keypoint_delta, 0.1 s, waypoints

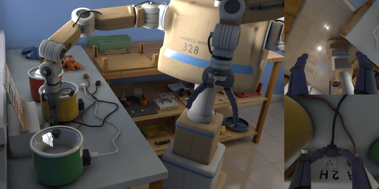R -319 676 1044, -2 100 -1, 40 0 -91, 21, tips 0 -19 145, 0 19 146. L 243 451 803, 0 100 0, -89 0 46, 126, tips 0 75 146, 0 -74 147. Base. Camera 738, 3 45 89, 100 -6 0

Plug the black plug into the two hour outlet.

R496506500503500488491501513t500528485i500459476 L501500500499500500499500500 B500500500
